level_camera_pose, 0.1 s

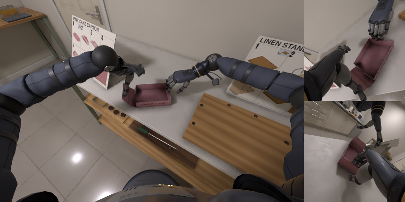R 116 461 419, -29 96 -1, -95 -29 -10, 38, tips 15 20 124, 21 73 125, 4 73 125, -13 74 122, -27 76 109. L -80 394 401, 0 100 0, -41 0 -91, 96, tips 16 36 107, 21 -129 107, 4 -130 109, -12 -130 105, -31 -124 84. Base. Head -4 53. Camera 516, 0 79 61, 100 0 0
R529615355471596499405471490038t500500500i500500500m500500500r500500500l500500500 L480599350500600500459500409096t500500500i500500500m500500500r500500500l500500500 B500500500 E500500

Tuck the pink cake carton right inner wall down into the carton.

R529619355474597497404474490038i500499500m499500503 L480599351500600500459500409096l500499500
